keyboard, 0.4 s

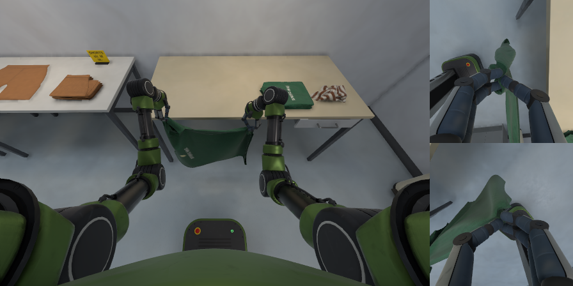R 187 637 505, 0 100 -9, 79 -5 -61, 0, tips 0 -5 141, 12 7 144, -12 7 144. L -263 604 544, 0 100 -4, 33 4 94, 0, tips 0 6 142, 12 -6 144, -12 -4 144. Base. Head 0 57. Camera 1606, 0 84 54, 100 0 0

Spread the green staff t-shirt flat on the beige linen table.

R> a5 f50 w15 k8 q2 j1 L> a5 f61 w23 k8 q1
